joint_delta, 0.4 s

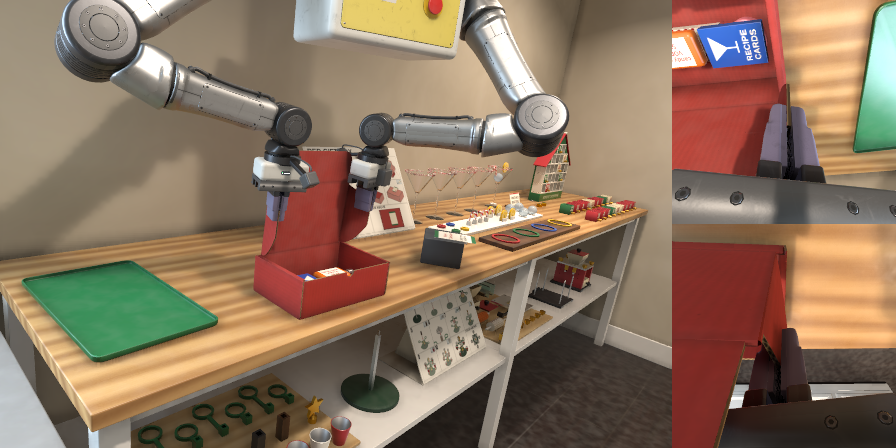R joints -47 10 -49 126 -31 -83 17, 13 -31 1049, 8 2 -100, 46 -89 2, 2. L joints -31 54 -75 134 -23 -78 84, -50 210 1050, 7 2 -100, 3 100 2, 2. Torso joints 759. Base. Camera -892 542 1281, 84 -47 -26, -46 -88 11

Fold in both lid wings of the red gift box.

R435515505456394682705498 L436446530461395499652498 T499 B500500500
